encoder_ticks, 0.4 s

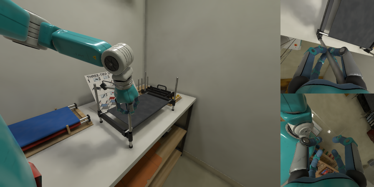R joints 146 65 -19 113 21 113 144, -81 -306 709, -1 -19 -98, -100 0 1, 40, tips 0 -27 123, 27 0 123, 0 27 123, -27 0 123. L joints 48 75 -67 129 -126 78 137, 380 342 206, 26 13 -96, 35 91 22, 6, tips 0 11 122, 11 0 122, 0 -8 121, -8 0 122. Torso joints 604. Base. Head 43 23. Camera 144 63 434, 67 63 -39, 68 -73 0
3704,2787,1835,3338,2289,3333,3689,40,0,-27,123,27,0,123,0,27,123,-27,0,123,2589,2898,1283,3510,613,2933,3602,6,0,11,122,11,0,122,0,-8,121,-8,0,122,604,0,0,2048,2536,2309

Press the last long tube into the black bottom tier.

3702,2789,1837,3344,2289,3329,3687,40,0,-27,123,27,0,123,0,27,123,-27,0,123,2582,2883,1261,3493,590,2921,3607,0,0,-19,96,-25,2,87,1,18,102,21,3,98,606,0,0,2048,2534,2310
